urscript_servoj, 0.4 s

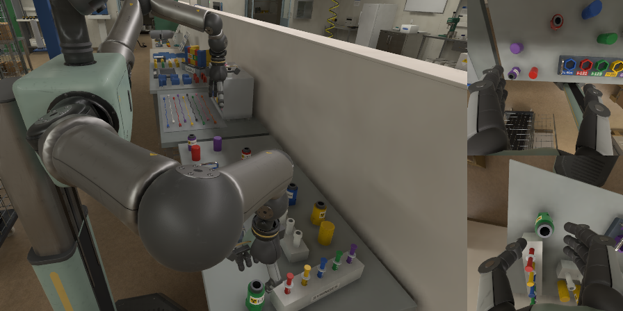R joints 109 61 -124 122 -69 1 38, 421 -307 129, -2 4 -100, -34 94 5, 62, tips 0 -41 145, 23 39 147, 0 39 147, -23 39 147. L joints -18 130 13 109 -68 33 -143, 455 441 326, 0 0 -100, 0 -100 0, 126, tips 0 76 145, 23 -74 147, 0 -74 147, -23 -74 147. Torso joints 823. Base. Camera 248 -739 721, 20 85 -49, 98 -22 2
servoj([1.9085, 1.0676, -2.1692, 2.1254, -1.2029, 0.0183, 0.6584]) # right
rq_move(130) # right
set_thumb([0.000, -0.041, 0.145]) # right
set_index([0.023, 0.039, 0.147]) # right
set_middle([0.000, 0.039, 0.147]) # right
set_ring([-0.023, 0.039, 0.147]) # right
servoj([-0.3060, 2.2705, 0.2342, 1.9039, -1.1821, 0.5702, -2.4987]) # left
rq_move(0) # left
set_thumb([0.000, 0.076, 0.145]) # left
set_index([0.023, -0.074, 0.147]) # left
set_middle([0.000, -0.074, 0.147]) # left
set_ring([-0.023, -0.074, 0.147]) # left
set_torso([0.823])
set_base([0.000, 0.000, 0.0000])

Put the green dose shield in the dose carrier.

servoj([1.8911, 1.0663, -2.1730, 2.1185, -1.1891, 0.0036, 0.6523]) # right
rq_move(135) # right
set_thumb([0.000, -0.039, 0.145]) # right
set_index([0.023, 0.037, 0.147]) # right
set_middle([0.000, 0.037, 0.147]) # right
set_ring([-0.023, 0.037, 0.147]) # right
servoj([-0.3076, 2.2715, 0.2350, 1.9026, -1.1816, 0.5709, -2.4985]) # left
set_base([0.000, 0.000, 0.0001])
